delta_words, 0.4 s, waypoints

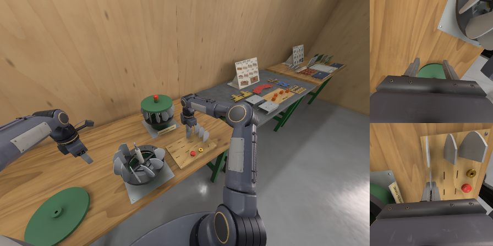R 23 580 584, 1 100 0, 57 0 -82, 2. L -454 495 322, 1 100 0, 78 -1 -63, 60. Base. Camera 672, 0 66 75, 100 0 0

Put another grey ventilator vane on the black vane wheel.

R left 10 up 40 near 10 ccw 1 close 2 L right 0 tipaway 0 B500500499
